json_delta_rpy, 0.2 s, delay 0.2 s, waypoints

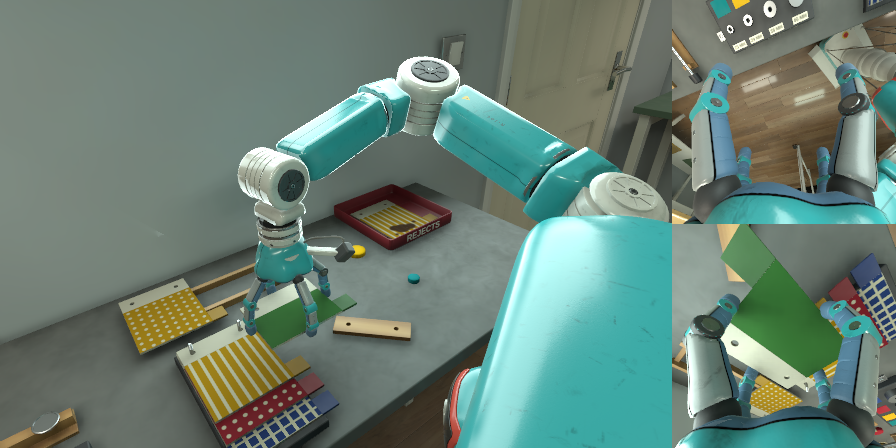R 434 -107 86, -1 0 -100, 42 91 0, 116, tips 0 -65 123, 56 0 123, 0 64 123, -56 0 124. L 428 358 321, 0 0 -100, 0 -100 0, 126, tips 0 73 123, 73 0 123, 0 -73 123, -73 0 123. Base. Camera 118 292 519, 43 -75 -50, -88 -48 -4

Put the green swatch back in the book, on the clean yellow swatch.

{"right": {"position": {"x": 67.4, "y": 67.2, "z": -4.2}, "rotation": {"roll": 0.3, "pitch": -0.6, "yaw": -1.1}, "grip": 0.80, "thumb": {"thumb_x": 0.0, "thumb_y": 6.9, "thumb_z": 1.3}, "index": {"index_x": -12.1, "index_y": 0.0, "index_z": 0.2}, "middle": {"middle_x": 0.0, "middle_y": -13.2, "middle_z": 2.0}, "ring": {"ring_x": 10.2, "ring_y": 0.0, "ring_z": 0.7}}, "left": {"position": {"x": 0.4, "y": 0.3, "z": -0.2}, "rotation": {"roll": -0.2, "pitch": 0.0, "yaw": 0.0}}}
